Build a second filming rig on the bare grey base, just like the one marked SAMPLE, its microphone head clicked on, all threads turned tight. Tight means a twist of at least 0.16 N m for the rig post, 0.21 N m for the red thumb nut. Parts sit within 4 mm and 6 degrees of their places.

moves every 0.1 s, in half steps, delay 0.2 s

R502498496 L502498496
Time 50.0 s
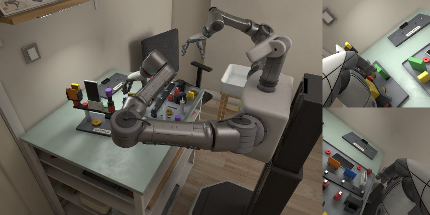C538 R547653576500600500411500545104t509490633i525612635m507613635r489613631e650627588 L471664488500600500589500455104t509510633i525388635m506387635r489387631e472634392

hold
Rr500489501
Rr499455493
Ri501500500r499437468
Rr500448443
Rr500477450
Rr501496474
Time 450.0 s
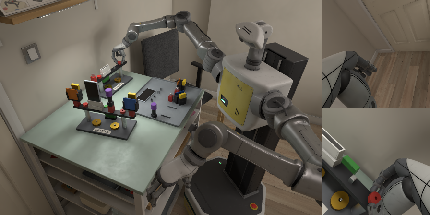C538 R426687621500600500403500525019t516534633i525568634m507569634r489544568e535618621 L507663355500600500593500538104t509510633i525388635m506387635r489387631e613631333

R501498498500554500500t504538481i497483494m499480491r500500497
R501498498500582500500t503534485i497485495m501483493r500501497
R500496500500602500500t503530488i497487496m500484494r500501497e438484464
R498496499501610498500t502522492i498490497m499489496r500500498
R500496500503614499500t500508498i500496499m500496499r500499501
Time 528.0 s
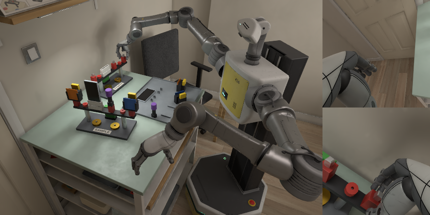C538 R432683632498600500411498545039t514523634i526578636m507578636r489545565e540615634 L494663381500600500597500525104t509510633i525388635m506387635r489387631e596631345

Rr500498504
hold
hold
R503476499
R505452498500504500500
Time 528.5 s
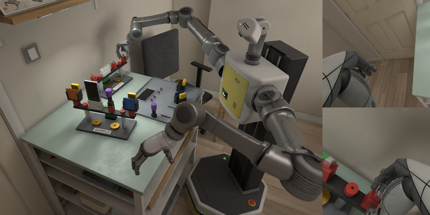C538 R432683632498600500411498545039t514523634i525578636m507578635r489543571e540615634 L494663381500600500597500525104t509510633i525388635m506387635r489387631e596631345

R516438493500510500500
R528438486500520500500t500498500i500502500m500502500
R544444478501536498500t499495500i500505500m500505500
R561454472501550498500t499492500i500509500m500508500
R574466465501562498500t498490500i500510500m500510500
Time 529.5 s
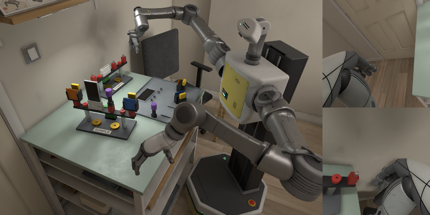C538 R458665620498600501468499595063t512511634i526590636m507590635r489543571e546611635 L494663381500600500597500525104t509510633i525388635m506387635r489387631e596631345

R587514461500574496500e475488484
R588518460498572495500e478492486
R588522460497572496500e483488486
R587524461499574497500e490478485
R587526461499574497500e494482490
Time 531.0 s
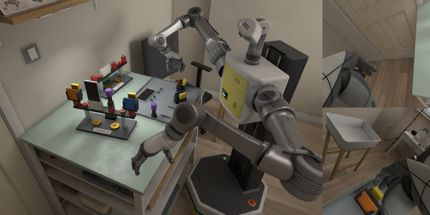C538 R526689589499600501600501491063t512511634i526590636m507590635r489543571e559618642 L494663381500600500597500525104t509510633i525388635m506387635r489387631e596631345

R542524482498534499500e538508510
R522512489496518498500e519504503
hold
hold
R502500501
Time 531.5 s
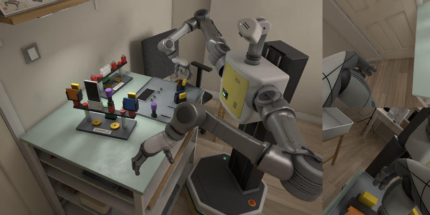C538 R535694584500600500593500464063t512511634i526590636m507590635r489543571e568621644 L494664381500600500597500525104t509510633i525388635m506387635r489387631e596631345

hold
hold
R502500501
hold
R502500501
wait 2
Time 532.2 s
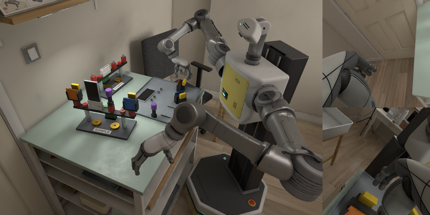C538 R535695585500600500594500465063t512511634i526590636m507590635r489543571e568621644 L494664381500600500597500525104t509510633i525388635m506387635r489387631e596631345

R503518499
R503538499
R503552499
R502554501
R502546501
R503534499
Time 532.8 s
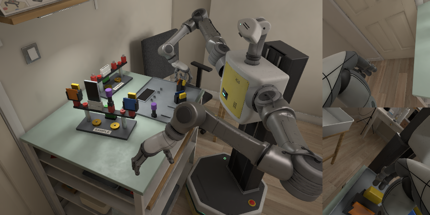C538 R535705585501600500594499465063t512511634i526590636m507590635r489543571e563620643 L494664381500600500597500525104t509510633i525388635m506387635r489387631e596631345

R503518499
R502506501
hold
Rt500503500i500499500m500499500
Rt501506500i500495500m500495500
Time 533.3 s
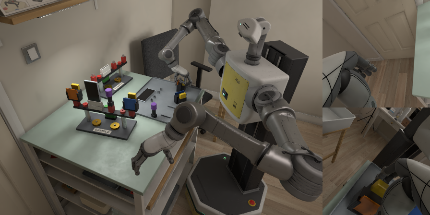C538 R535710585500600500594500465063t512511634i526590636m507590635r489543571e560620643 L494663381500600500597500525104t509510633i525388635m506387635r489387631e596631345

Rt501509500i500492500m500492500
Rt502510500i500490500m500490500
Rt500501500i500499500m500499500
R503498499t500507499i500497499m500498499r500500499
Rt501518496i499493498m499493498r500500497
Rt502529492i499486497m499487496
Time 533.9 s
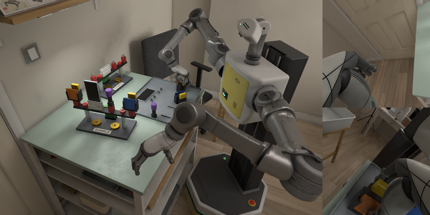C538 R535710585500600500594500465048t513519634i526583636m507583635r489543571e560620643 L494664381500600500597500525104t509510633i525388635m506387635r489387631e596631345

Rt502528492i499486497m499486496r500500497
Rt502529492i499483497m500484496r500500497
Rt502528492r500500497
Rt502529492r500501497
Rt502530492i498485497r500501497
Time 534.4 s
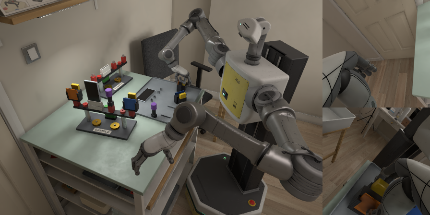C538 R535710585500600500594500465042t514523634i526581635m507581635r489543566e560620643 L494664381500600500597500525104t509510633i525388635m506387635r489387631e596631345

Rt502530491r500501497
Rt502530491r500501497
Rt502530491r500501498
Rt502530491r500501499
Rt502530491r500502499
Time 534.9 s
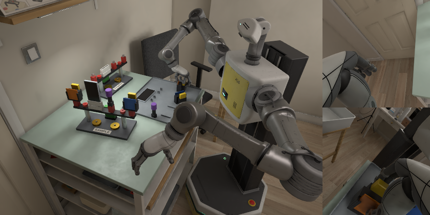C538 R535710585500600500594500465042t514522634i526581635m507581635r489545561e560620643 L494664381500600500597500525104t509510633i525388635m506387635r489387631e596631345

Rt502530492
Rt502530492
Rt502530491
Rt502530491
Rt502530491
Rt502530491
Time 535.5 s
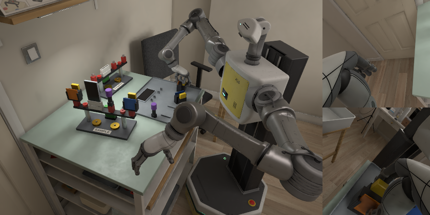C538 R535710585500600500594500465042t514522634i526581635m507581635r489547560e560620643 L494664381500600500597500525104t509510633i525388635m506387635r489387631e596631345

Rt502530491
Rt502530491
Rt502530491
Rt502530491
Rt502530491
Rt502530491
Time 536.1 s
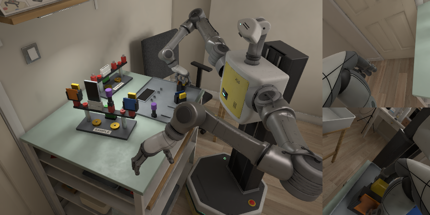C538 R535710585500600500594500465042t514522634i526581635m507581635r489547560e560620643 L494664381500600500597500525104t509510633i525388635m506387635r489387631e596631345

Rt502530491
Rt502530491
Rt502530491
Rt502530491
Rt501530491
Rt501530491
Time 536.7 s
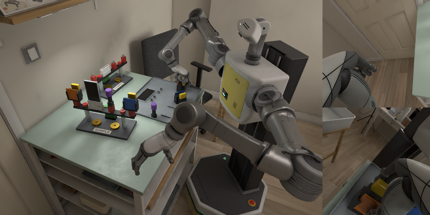C538 R535710585500600500594500465042t514522634i526581635m507581635r489547560e560620643 L494664381500600500597500525104t509510633i525388635m506387635r489387631e596631345

Rt501530491
Rt501530491
Rt501530491
Rt501530491
Rt501530491
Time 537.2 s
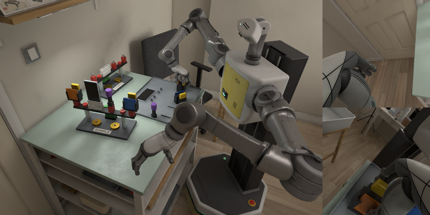C538 R535710585500600500594500465042t514522634i526581635m507581635r489547560e560620643 L494664381500600500597500525104t509510633i525388635m506387635r489387631e596631345

Rt501530491
Rt501530491
Rt501530491
Rt501530491
Rt501530491
Rt501530491
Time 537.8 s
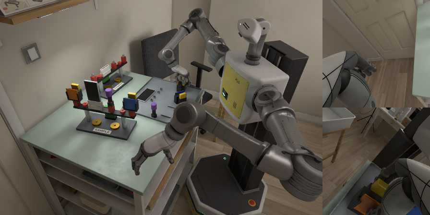C538 R535710585500600500594500465042t514522634i526581635m507581635r489547560e560620643 L494664381500600500597500525104t509510633i525388635m506387635r489387631e596631345

Rt501530491
Rt501530491
Rt501530491
R503496499t501530491
R503482499t501530491
R502466501t501530491
